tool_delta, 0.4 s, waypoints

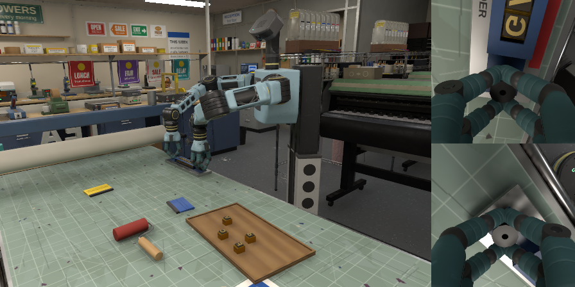R -233 478 1551, 0 100 0, 100 0 -1, 0, tips 19 -4 131, 19 6 131, -19 4 129, -19 -2 128. L -79 477 1360, 0 100 -1, 68 0 73, 0, tips 19 2 129, 19 -5 130, -19 -3 130, -19 3 130. Base. Camera 514, -1 26 97, 100 3 0

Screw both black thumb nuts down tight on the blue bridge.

R501500499500500615500t500520487i500468478m500475484r500524484 L500500499500500614500t499482489i500528481m500527481r500471480 B500500500
